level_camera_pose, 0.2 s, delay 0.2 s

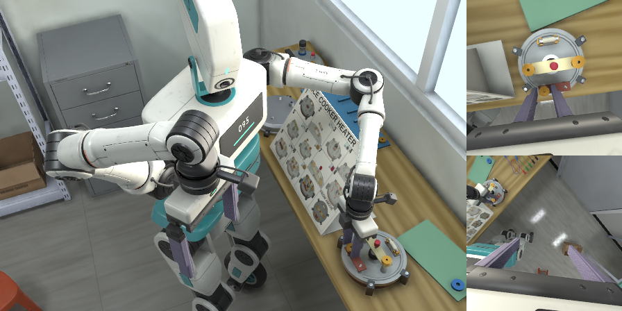R -87 749 507, 0 100 0, -54 0 -84, 128. L 261 1222 790, 0 100 0, 33 0 -95, 36. Base. Camera 1299, -4 72 69, 100 6 0
R478687377500600500446500416128 L565806448500600500533500405036 B500500500

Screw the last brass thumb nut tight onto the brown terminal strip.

L565802448
